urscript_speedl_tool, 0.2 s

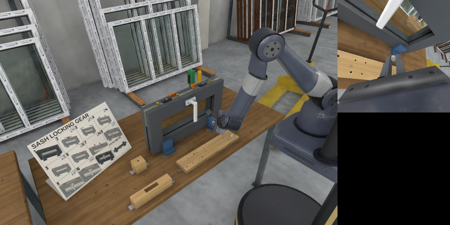R 202 729 934, -16 60 78, 29 -73 62, 14. Base. Camera 1629, -3 57 82, 100 6 0

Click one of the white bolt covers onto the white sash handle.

speedl(in_tool([0.055, 0.053, -0.021, -0.44, 0.37, -0.43]), a=5)
rq_move(255)
set_base([0.000, 0.000, 0.00])
